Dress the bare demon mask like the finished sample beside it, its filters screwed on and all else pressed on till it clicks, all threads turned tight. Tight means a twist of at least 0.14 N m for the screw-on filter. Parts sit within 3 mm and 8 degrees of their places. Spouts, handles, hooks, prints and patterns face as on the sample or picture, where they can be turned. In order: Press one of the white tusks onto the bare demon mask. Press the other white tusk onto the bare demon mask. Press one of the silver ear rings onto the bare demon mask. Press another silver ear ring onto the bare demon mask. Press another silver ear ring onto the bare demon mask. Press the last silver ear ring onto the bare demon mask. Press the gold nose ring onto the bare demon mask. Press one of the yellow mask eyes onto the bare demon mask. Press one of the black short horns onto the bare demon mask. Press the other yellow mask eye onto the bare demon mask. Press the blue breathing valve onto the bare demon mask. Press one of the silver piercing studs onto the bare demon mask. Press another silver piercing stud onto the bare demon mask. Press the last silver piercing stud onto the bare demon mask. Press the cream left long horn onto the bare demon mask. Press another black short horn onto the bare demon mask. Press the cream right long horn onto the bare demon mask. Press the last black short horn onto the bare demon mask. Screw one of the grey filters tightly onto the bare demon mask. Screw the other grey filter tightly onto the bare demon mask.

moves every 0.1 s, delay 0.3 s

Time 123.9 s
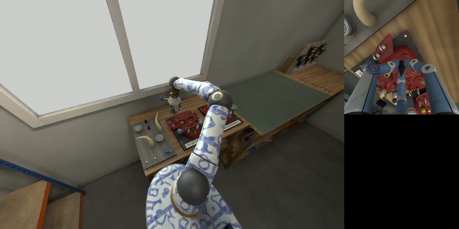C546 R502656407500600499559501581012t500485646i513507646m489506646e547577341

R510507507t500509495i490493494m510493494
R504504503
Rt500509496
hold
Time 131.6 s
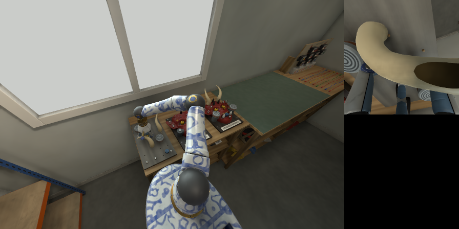C546 R449682367500600500410500544027t500479647i519511647m482511647e524590353

Rt500508495i490494494m511493493
Rt500511494i486492492m515491491
hold
Ri487493494
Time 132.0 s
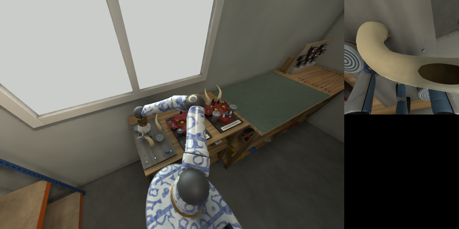C546 R449681367500600500410500544023t500481647i518510647m484510647e524590353

Rt500510496
R500499500
R501492500
R503482501500501500500
R511471504
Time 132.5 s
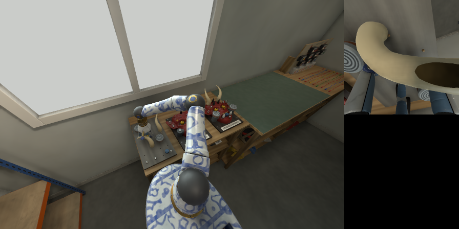C546 R449682367500600500410500544021t500481646i517509646m484509646e524590353

R520464508500502500500
R533466512500503500500
R543472516499503499500
R548479518499503499500
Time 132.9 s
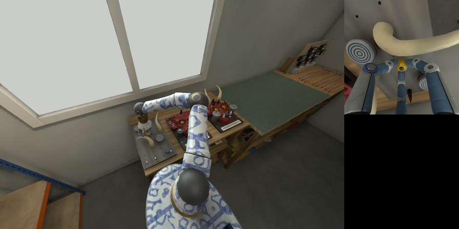C546 R453670368500600500411499546021t500481646i517509646m484509646e529583350

R550484519500503500500e537495484
R551488519500504500500e536498483
R552490519500504499500e532499483
R552491520500504499500
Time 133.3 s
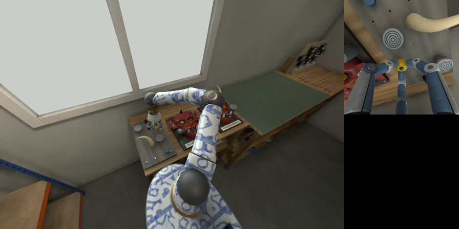C546 R470661375500600500413500549021t500481646i517509646m484509646e541579345

R552491520500504499500
R553492520500504499500
R552492519500504499500
R552493519500504500500
